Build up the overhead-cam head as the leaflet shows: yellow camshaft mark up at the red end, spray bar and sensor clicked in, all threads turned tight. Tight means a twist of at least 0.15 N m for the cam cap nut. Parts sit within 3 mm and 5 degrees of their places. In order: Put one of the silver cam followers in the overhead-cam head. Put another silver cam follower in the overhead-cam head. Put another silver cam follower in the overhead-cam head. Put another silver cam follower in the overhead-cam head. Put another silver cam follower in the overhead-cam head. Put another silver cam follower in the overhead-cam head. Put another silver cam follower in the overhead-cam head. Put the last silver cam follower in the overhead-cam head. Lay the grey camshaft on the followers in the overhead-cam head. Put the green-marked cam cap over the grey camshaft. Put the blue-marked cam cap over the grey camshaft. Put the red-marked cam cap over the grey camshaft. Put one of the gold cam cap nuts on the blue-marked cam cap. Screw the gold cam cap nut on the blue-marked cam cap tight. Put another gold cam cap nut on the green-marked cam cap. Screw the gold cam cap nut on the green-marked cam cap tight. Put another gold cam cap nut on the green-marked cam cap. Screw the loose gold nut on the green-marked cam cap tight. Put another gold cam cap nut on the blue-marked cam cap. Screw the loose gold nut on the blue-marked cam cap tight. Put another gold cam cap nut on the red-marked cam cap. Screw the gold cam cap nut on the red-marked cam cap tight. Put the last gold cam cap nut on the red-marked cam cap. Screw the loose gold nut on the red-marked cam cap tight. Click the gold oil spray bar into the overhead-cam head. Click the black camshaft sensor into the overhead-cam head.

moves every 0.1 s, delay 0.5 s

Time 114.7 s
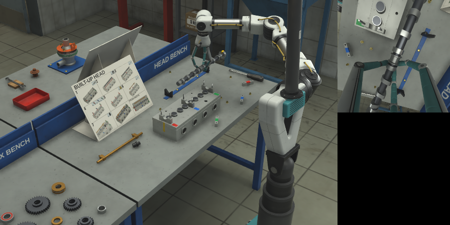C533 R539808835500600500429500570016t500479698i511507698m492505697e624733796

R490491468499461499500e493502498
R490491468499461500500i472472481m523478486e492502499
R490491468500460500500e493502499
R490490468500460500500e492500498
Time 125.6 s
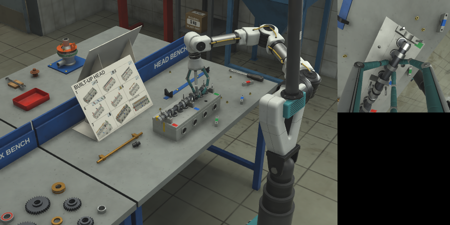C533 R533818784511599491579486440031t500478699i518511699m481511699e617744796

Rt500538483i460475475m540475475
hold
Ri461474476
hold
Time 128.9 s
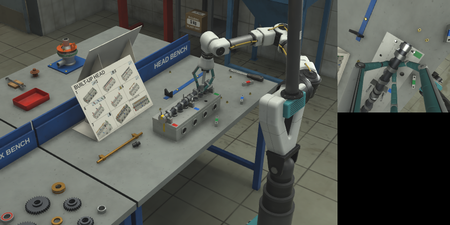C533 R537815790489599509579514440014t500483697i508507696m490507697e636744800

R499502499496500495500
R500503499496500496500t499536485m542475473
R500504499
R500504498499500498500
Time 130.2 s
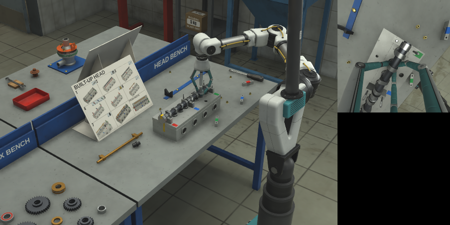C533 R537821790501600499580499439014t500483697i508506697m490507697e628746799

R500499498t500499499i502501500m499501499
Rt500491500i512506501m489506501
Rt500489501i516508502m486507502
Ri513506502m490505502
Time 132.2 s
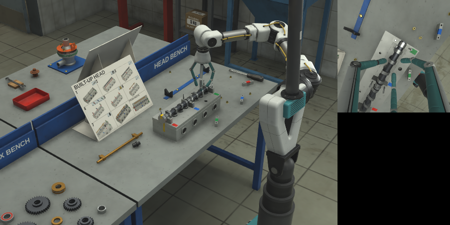C533 R537810790500600500579501439049t500469699i527515699m473516699e629740799

hold
hold
R501499499
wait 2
R502494495500498500500t500502500i498499500m502499500
R505491490500496501500t500504500i496498500m504498500
R511493480500493501500i496498500
R518502470501491502500t500504500i496498500m504498500
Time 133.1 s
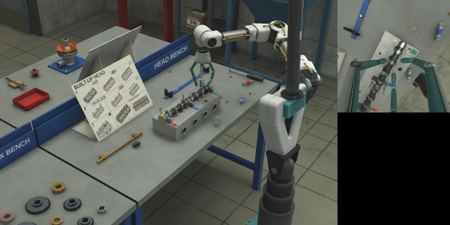C533 R537810790500600500579500439050t500469699i527515699m473516699e629740799

R524513459501486502500t500504500i497498500m503498500e522506504
R528522452501482503500t500504499i494496498m506496498e526511505
R530529448501479504500t500515496i480489494m519489494e524513504
R530533448501479504500t500502500i497499500m502498500
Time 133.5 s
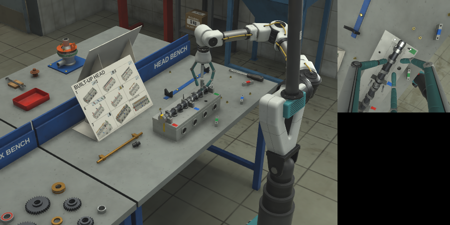C533 R538809788499600500581501441044t500472699i524514699m476514699e630740799

R527535454501480504500t500509498i490494497m510494497
R523535460501482503500t500492503i512507504m489506504
R518534469501485502500
R513532477501488502500i510506503
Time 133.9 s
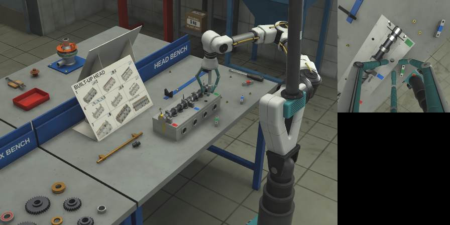C533 R546813776496600501589504454031t500477698i518510698m481511698e636741800

R508528485500492501500
R505523492500495501500
R502515496
hold
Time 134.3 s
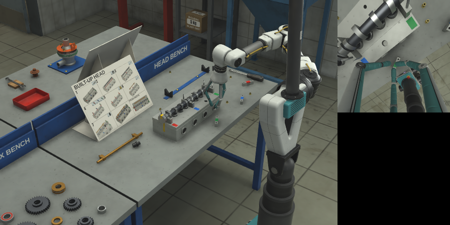C533 R554824762492600502596509475021t500481698i514508698m486508698e642747801

hold
hold
hold
R500504499501499500500
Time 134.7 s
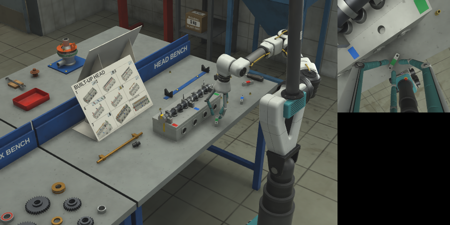C533 R557834758490600501598510484034t500477700i520512700m480511700e643752802

R500509499
R500513499501498500500e503505501
R500514499
R500513499
R500510499
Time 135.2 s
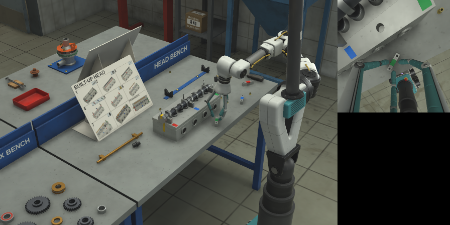C533 R557835758490599501598510484034t500477700i520512700m480511700e643754802

R500506499
hold
hold
Rt500503500i498498500m503499500
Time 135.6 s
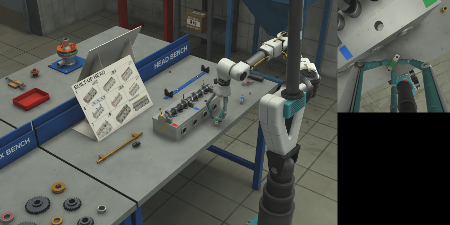C533 R557839758490599502598510486034t500477700i520512700m480511700e643755802

Rt500509500i493496500m507496500
Rt500512500i490494500m511494500
Rt500503499i496498499m504498499
Rt500506497i492495496m508495496
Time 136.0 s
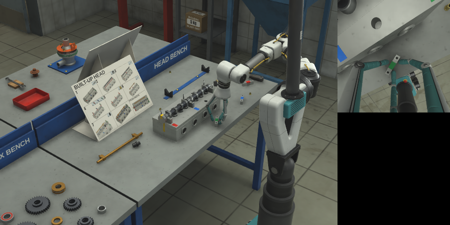C533 R557842758490599502599510486034t500477700i520512700m480511700e642757802

Rt500511495i487491494m513491494
Rt500514495i486491494m514491494
Ri488491495m512491495
Rt500514495i492491496m507491496
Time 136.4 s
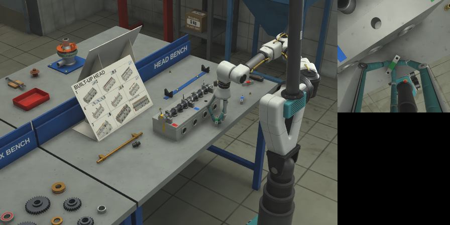C533 R557842758490599502599510486018t500484700i513508700m487508700e642757802

Rt500514496
Ri493491497
hold
hold
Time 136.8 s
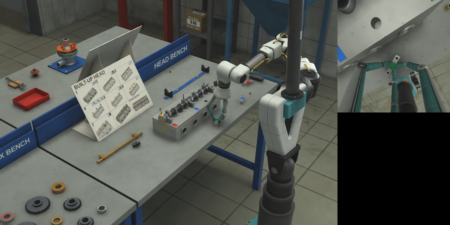C533 R557842758490599502599510486009t500485699i506507697m495507697e642757802

R500490499i493490496m506490496
R499480500
R499467503
R498459506499503500500t500513496i491492496m508492496
R497457511498519500500e511478499
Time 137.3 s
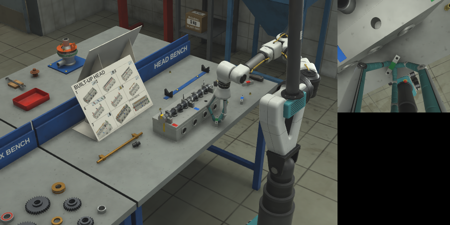C533 R557842758490599502599510486009t500485699i506507697m495507697e642757802

R497460514495538500500e510480498
R496466515494555500500e510484499
R496472516492565500500e508487498
R497477516492570499500e508490499
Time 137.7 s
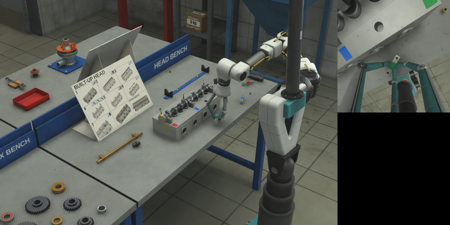C533 R557838758490599502599510486009t500485699i505507697m494506697e643754802

R496480517492572499500e506492499
R496482517492573499500e506493499
R496484517492573499500e506493499
R497486517492573498500e506492499
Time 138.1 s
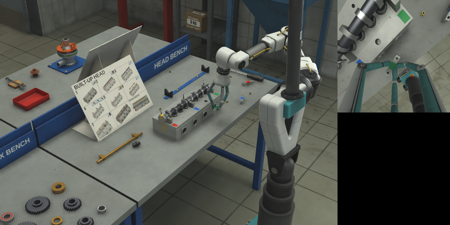C533 R556826762490599501592510463009t500485699i505507697m495507697e645748802

R497487518493573498500e504491499
R496487518493573498500i493491496e503492498
R496488518493572498500e502494499
R496489518493572498500e502495499
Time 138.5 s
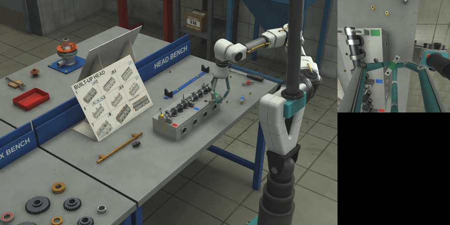C533 R554818769491600499530502405009t500485699i505507697m495507697e647744801

R496490518493573497500
R496491518493573497500
R496491518493573497500e502492498
R496491519493573497500e503492498
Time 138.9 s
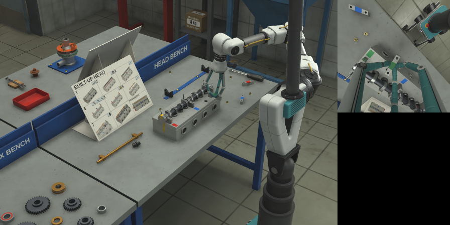C533 R553814775492600498451494413009t500485699i505507697m495507697e648741800

R496490519493573497500e500491498
R496491519493573496500e500492498
R496490520493573496500e498492498
R496491520494573495500e498493498
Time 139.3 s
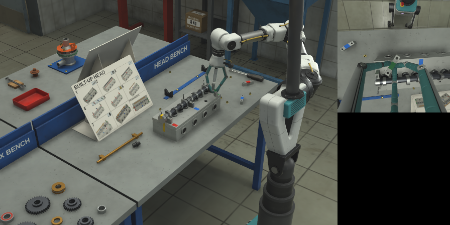C533 R552811781492600496403492476009t500485699i505507697m495507697e648740800

R496490521494573495500e497490497
R496490522494572495500e495489497
R495490523494572495500e496490497
R495491525494571495500e494490497
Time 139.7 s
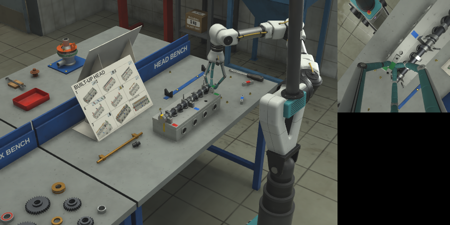C533 R551809786492600494411496546009t500485699i505507697m495507697e648736799

R495492525495566495500
R496497521497548496500
R497502515
R499504508
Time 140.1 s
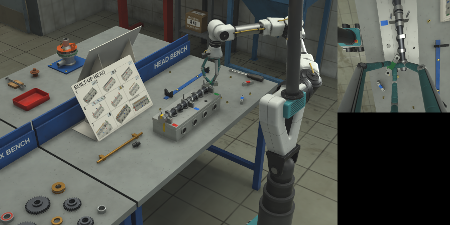C533 R549806794493599493482506598009t500485699i505507697m495507697e646733798

hold
R500500500500501500500
hold
hold
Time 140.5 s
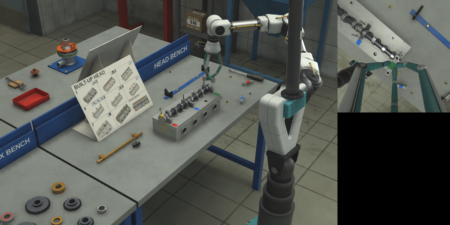C533 R547804802493599492552511585009t500485699i505507697m495507697e644730797

hold
R500500498500500501500
R500502498500501503500
R500506498
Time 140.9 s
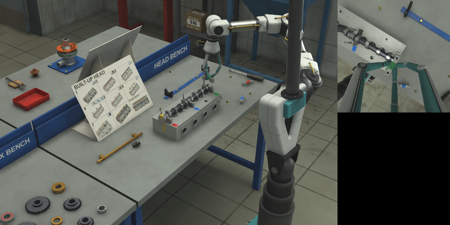C533 R547805805493599492560511579009t500485699i505507697m495507697e643730798

R500508499
R500510499
R500511499
R500511498
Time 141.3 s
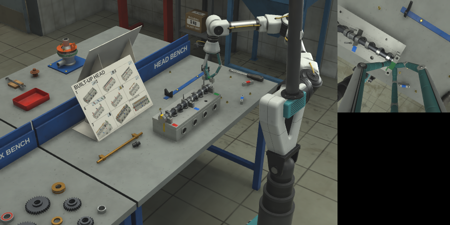C533 R547805805493599492560511579009t500485699i505507697m495507697e643730798

R500511498
R500511498
R500510498
hold
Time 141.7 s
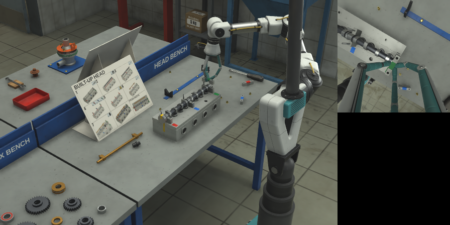C533 R547808805491599492561512579009t500485699i505507697m495507697e645732798

R500502499
hold
hold
hold
